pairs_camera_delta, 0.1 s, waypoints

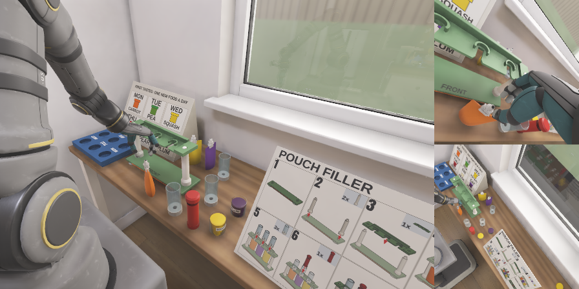R -228 24 668, -4 86 51, 90 -19 39, 24, tips 13 21 105, 18 57 105, 3 58 105. Base. Camera 532, 4 -86 -51

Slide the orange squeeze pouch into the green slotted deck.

position x=-1 y=+24 z=+15 rotation rx=+0.3 ry=+0.0 rz=-1.1 grip=+1 thumb thumb_x=+0 thumb_y=+0 thumb_z=+0 index index_x=+1 index_y=+0 index_z=+0 middle middle_x=+0 middle_y=+0 middle_z=+0 | base forward=+0 left=+1 turn_left=+0.0
